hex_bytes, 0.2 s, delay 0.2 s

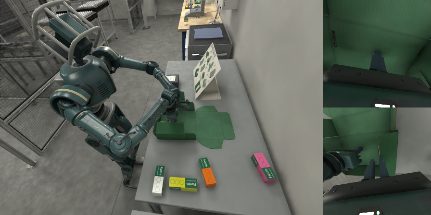R -14 682 592, 2 99 16, 1 16 -99, 13. L 4 806 697, -2 98 -17, -13 -17 -98, 0. Base. Camera 1701, -8 69 72, 99 11 0

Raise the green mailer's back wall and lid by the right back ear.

88A8817F87C97C457E65A800800800800800800FFF800800800
